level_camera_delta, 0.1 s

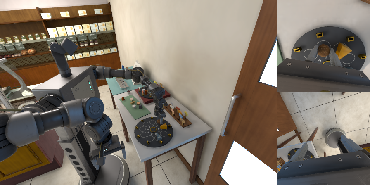R -173 525 332, 0 100 0, -94 0 -34, 110. L 107 766 814, 0 100 0, 39 0 -92, 38. Base. Camera 1667, -5 50 87, 100 9 0

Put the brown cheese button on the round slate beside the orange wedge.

R500500500500500500500 L500505501500500500498 B500500500
